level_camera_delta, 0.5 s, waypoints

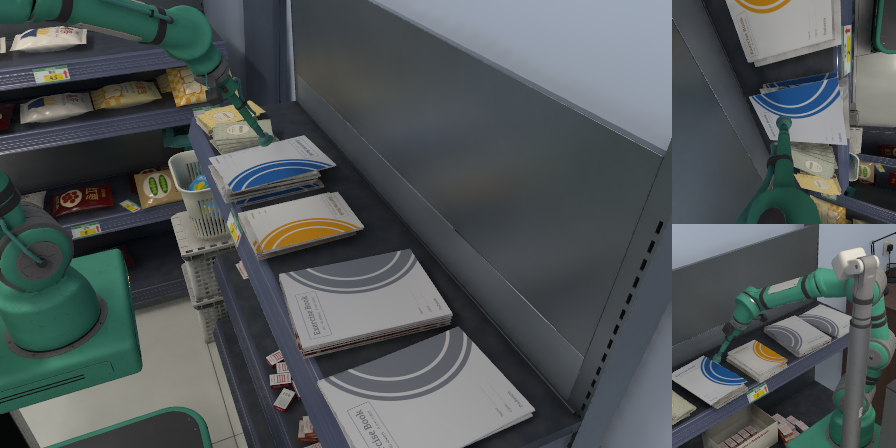R -156 546 1075, 36 86 36, -85 47 -26, 40. Camera 661, 0 58 81, 100 1 0

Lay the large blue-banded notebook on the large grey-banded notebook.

R487505526504497501500
